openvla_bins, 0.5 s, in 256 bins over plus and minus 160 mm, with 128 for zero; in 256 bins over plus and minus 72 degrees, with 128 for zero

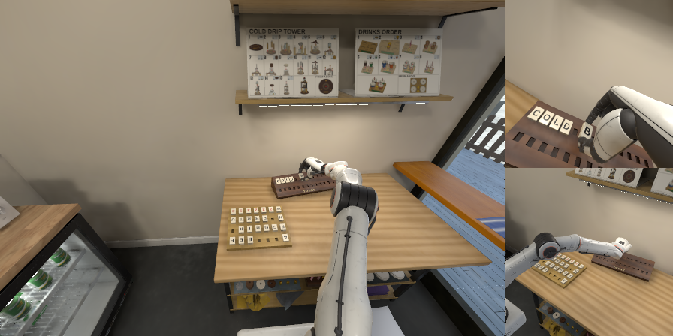R 320 47 1116, -26 56 79, -14 -83 55, 18, tips 21 39 176, 22 94 178, 9 64 89, -14 61 79, -31 59 72. Base. Camera 805, 0 -82 -57

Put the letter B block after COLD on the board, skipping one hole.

135 132 152 136 137 115 5 128 128 128 128 128 128 128 128 128 128 128 128 128 128 128 128 128 128
